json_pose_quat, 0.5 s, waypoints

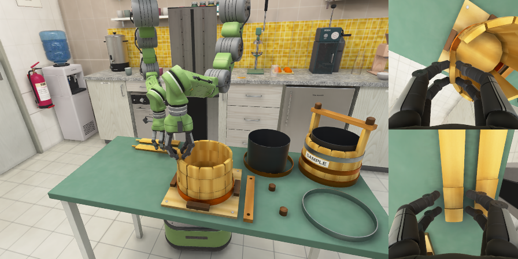R 229 -148 841, 0 1 -100, -98 22 0, 49, tips 18 -32 146, 18 32 147, -18 32 146, -18 -32 147. L 519 -17 969, 1 -3 -100, -26 96 -3, 7, tips 19 10 147, 18 -12 147, -18 -12 146, -18 11 146. Base. Camera 1169 96 1370, -90 -8 -43, -7 100 -4
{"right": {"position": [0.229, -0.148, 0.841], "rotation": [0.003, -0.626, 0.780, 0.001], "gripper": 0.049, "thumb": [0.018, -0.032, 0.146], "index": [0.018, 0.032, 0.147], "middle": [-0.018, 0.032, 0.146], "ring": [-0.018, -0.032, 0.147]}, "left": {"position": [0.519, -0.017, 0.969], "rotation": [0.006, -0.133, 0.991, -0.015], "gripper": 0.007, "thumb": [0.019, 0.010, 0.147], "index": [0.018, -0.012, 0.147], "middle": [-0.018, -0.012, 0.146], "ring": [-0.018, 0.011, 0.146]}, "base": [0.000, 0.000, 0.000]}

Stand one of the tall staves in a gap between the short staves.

{"right": {"position": [0.229, -0.147, 0.817], "rotation": [-0.002, -0.629, 0.777, 0.001], "gripper": 0.048}, "left": {"position": [0.519, -0.015, 0.950], "rotation": [0.006, -0.133, 0.991, -0.016], "gripper": 0.000, "thumb": [0.019, 0.000, 0.143], "index": [0.018, 0.004, 0.141], "middle": [-0.018, 0.000, 0.141], "ring": [-0.018, -0.001, 0.141]}, "base": [0.001, -0.001, 0.001]}
